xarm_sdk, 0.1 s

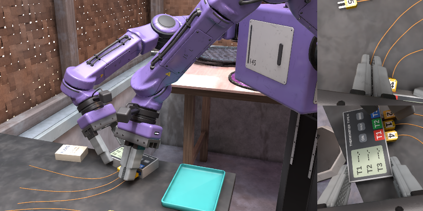R 567 34 21, -36 49 -79, 80 60 0, 64. L 565 151 28, 35 25 -90, 59 -81 0, 6. Camera 684 780 437, -27 -89 -36, -96 30 0
right.set_servo_cartesian([567.2, 34.5, 20.8, 180.0, -37.7, 126.6])
right.set_gripper_position(574)
left.set_servo_cartesian([565.1, 150.5, 28.1, 179.9, -25.7, 35.9])
left.set_gripper_position(54)

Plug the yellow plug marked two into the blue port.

right.set_servo_cartesian([570.6, 37.4, 20.7, 180.0, -37.7, 123.9])
right.set_gripper_position(470)
left.set_servo_cartesian([558.3, 144.3, 26.5, 180.4, -25.3, 35.7])
left.set_gripper_position(72)
